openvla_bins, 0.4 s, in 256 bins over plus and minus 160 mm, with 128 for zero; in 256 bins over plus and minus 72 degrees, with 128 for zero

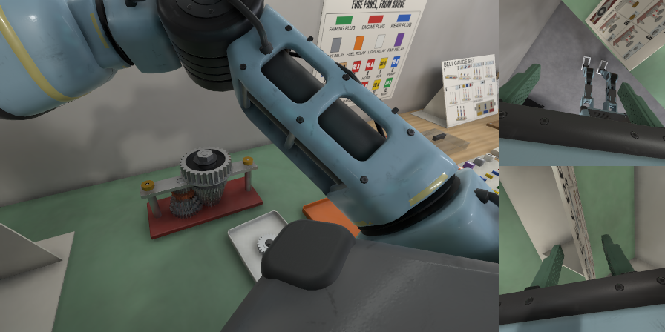R -433 84 312, -46 82 35, -80 -21 -57, 55. L -414 139 -32, 0 81 58, 59 -47 65, 110. Base. Head -54 36. Camera 492, 0 -81 -58

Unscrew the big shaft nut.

146 97 115 128 128 128 126 128 128 128 128 128 128 255 128 128 128 128 128
